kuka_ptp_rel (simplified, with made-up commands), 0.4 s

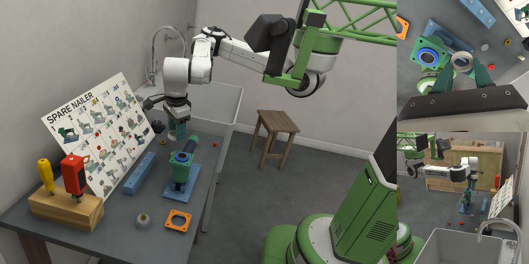R joints 21 96 -91 126 98 -95 -125, 697 210 203, -2 -16 -99, 76 -64 9, 44. Torso joints 407. Base. Camera 465 900 657, 19 -83 -52, -95 -29 11

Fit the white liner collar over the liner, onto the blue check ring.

PTP_REL {A1 -6.01, A2 -0.60, A3 0.38, A4 -0.95, A5 1.99, A6 -1.97, A7 -11.19}
GRIP(33.6)
SET_torso({t1 1.0})
